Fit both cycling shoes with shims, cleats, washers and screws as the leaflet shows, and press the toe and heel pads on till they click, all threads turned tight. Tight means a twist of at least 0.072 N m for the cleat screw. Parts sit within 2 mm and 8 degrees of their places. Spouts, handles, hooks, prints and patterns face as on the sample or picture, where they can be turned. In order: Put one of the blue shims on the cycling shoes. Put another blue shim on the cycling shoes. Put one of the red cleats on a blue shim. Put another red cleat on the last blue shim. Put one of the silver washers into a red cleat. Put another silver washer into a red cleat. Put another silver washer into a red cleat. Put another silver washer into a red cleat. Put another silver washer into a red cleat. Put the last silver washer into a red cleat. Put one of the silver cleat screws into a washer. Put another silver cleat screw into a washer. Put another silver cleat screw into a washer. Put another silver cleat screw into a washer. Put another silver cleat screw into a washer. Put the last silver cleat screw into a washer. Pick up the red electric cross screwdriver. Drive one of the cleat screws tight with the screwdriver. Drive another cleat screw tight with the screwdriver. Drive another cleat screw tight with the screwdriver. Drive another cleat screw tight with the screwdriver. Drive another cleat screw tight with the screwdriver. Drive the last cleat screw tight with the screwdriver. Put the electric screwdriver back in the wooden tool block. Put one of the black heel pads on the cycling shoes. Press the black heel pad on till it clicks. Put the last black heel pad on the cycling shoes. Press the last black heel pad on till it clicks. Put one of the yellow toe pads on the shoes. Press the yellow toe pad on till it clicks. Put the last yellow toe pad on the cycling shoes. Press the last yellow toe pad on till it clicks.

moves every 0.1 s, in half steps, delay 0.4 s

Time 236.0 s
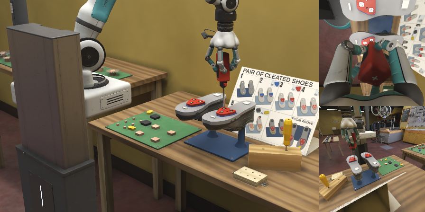C520 R559614658500600500599500484039t500473643i527485645m525517644r507524638l480505640e474506627

R499474499501480499500m465465457l542499462
R499470499501488499500
R499478499r508461465l542500461
R499490499
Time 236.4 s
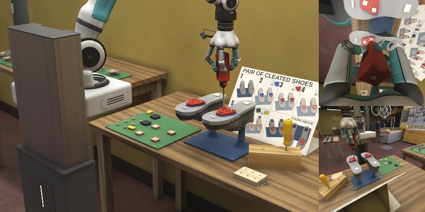C520 R559613658500600500600500495038t500472644i527486645m523517644r505524639l479503641e474506627

R499496499
hold
R500496497i451520454m466465457l542501461
R504498493501504501500
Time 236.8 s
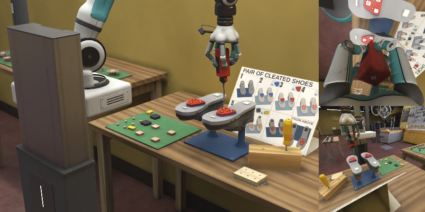C520 R559609658500600500600500503038t500472644i527486645m523517644r505524639l479503641e472505626

R510498487501512501500
R518496479500520500500
R524496473500526500500
R521498476500522500500i451520454m467464457r508462465l541502460
R514498483500516500500
